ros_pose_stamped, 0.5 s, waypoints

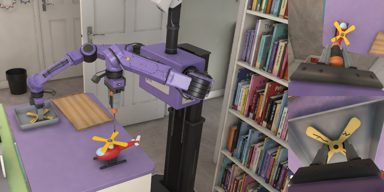R 626 -429 19, 0 0 -100, 13 99 0, 49. L 496 168 322, 0 0 -100, -12 -99 0, 31. Base. Camera 1111 1177 939, -55 -71 -44, -81 59 4
right_pose: {position: {x: 0.6263, y: -0.4286, z: 0.0187}, orientation: {x: 0.065, y: 0.998, z: -0.001, w: 0.000}}
right_gripper: {position: 0.0491}
left_pose: {position: {x: 0.4957, y: 0.1680, z: 0.3224}, orientation: {x: 0.998, y: -0.059, z: 0.001, w: 0.002}}
left_gripper: {position: 0.0315}
base: {forward: 0.0000, left: 0.0000, turn_left: 0.000}

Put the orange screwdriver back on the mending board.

right_pose: {position: {x: 0.6256, y: -0.4286, z: 0.0202}, orientation: {x: 0.065, y: 0.998, z: -0.001, w: 0.000}}
right_gripper: {position: 0.0641}
left_pose: {position: {x: 0.4953, y: 0.1669, z: 0.3223}, orientation: {x: 0.998, y: -0.059, z: 0.001, w: 0.004}}
left_gripper: {position: 0.0204}
